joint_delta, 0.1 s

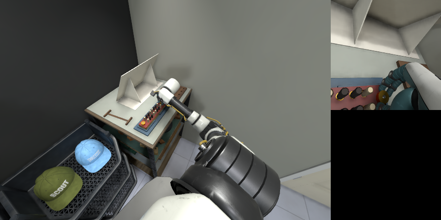R joints 12 45 102 29 -76 29, 493 -483 65, 1 0 -100, 94 -35 1, 18, tips 15 31 124, 25 65 126, 6 62 126, -10 41 57, -22 41 52. Torso joints 378. Base. Head -46 45. Camera 63 -72 603, 48 -50 -72, -72 -70 1

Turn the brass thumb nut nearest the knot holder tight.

R489564479665569327507t500496500i500503500m500504500r500500501l501500500 B500500500
